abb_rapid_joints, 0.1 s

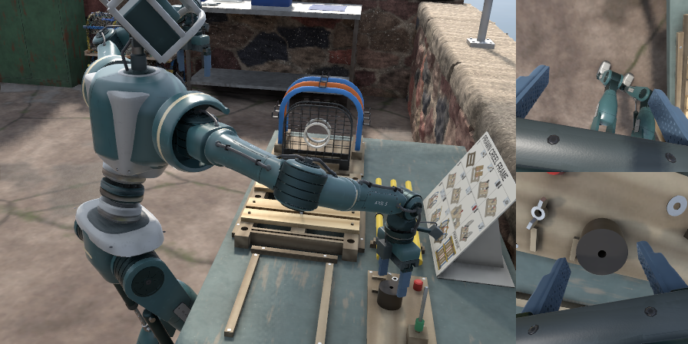R joints 88 88 -110 84 92 -68 16, 358 -576 64, 0 0 -100, -34 -94 0, 74. L joints 115 69 -88 102 -75 113 -128, 400 363 359, 0 -1 -100, 26 -97 1, 110. Torso joints 404. Base. Camera -523 -1183 826, 56 71 -43, 79 -61 2
T_ROB_R: MoveAbsJ [87.7,87.5,-109.6,84.1,92.3,-68.4,15.9], vmax, fine, tool0;
T_ROB_R: g_MoveTo 74.3;
T_ROB_L: MoveAbsJ [114.8,68.9,-87.7,102.1,-74.7,112.6,-128.4], vmax, fine, tool0;
T_ROB_L: g_MoveTo 110.0;
Set_torso [403.8];
Set_base [0.0,0.0,0.0];

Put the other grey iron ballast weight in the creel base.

T_ROB_R: MoveAbsJ [85.2,86.1,-110.7,82.7,93.1,-64.8,15.7], vmax, fine, tool0;
Set_base [0.1,0.0,0.0];
